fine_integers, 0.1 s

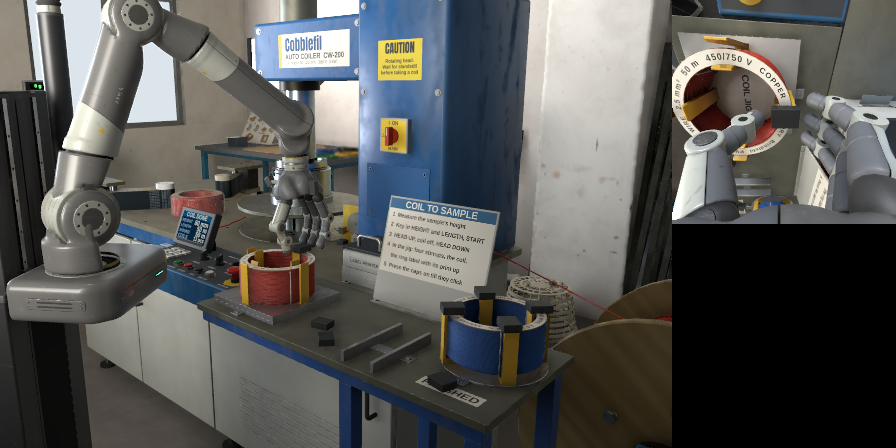R 428 299 128, 3 3 -100, 58 81 4, 54, tips 0 -40 176, 30 38 178, 0 38 178, -30 38 178. Base. Camera 712 -1057 496, -14 96 -23, 99 14 -1
42832,29933,12798,9515,29714,530,5441,0,-3969,17612,3035,3769,17821,0,3802,17843,-3034,3772,17793,0,0,0

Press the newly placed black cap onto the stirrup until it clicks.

42836,29950,13384,9514,29714,530,5441,0,-3987,17605,3034,3796,17819,0,3768,17840,-3034,3787,17786,2,0,-1
